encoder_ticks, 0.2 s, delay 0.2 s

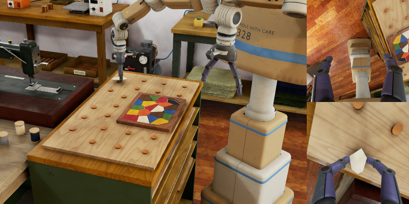R joints 60 84 -107 54 -47 23 16, 169 -721 45, 0 0 -100, 59 81 0, 40, tips 0 -28 146, 0 28 146. L joints 115 -6 -96 85 -84 25 -89, 346 18 304, 0 0 -100, 0 -100 0, 126, tips 0 75 146, 0 -74 147. Torso joints 632. Base. Camera 1379 710 853, -64 -63 -45, -71 71 1
2732,3007,831,2664,1508,2307,2226,40,0,-28,146,0,28,146,3356,1975,957,3012,1098,2336,1038,126,0,75,146,0,-74,147,632,0,0,2048

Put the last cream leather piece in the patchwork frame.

2780,3149,892,3053,1450,2092,2049,37,0,-27,145,0,27,146,3356,1976,957,3012,1098,2336,1038,126,0,75,146,0,-74,147,632,0,0,2048
